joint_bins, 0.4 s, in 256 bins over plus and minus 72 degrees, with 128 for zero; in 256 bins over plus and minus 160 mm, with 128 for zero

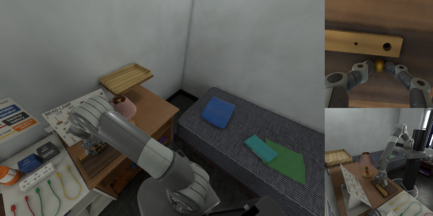R joints -38 56 -1 84 -11 47 89, 557 378 799, 0 0 -100, 43 -90 0, 19, tips 0 -21 177, 30 124 157, 0 21 179, -30 125 157. Torso joints 780. Base. Camera 12 123 1650, 62 -29 -73, -43 -90 0

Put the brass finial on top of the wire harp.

128 127 128 128 128 128 128 1 128 142 122 128 119 135 128 107 117 128 119 135 128 128 128 128
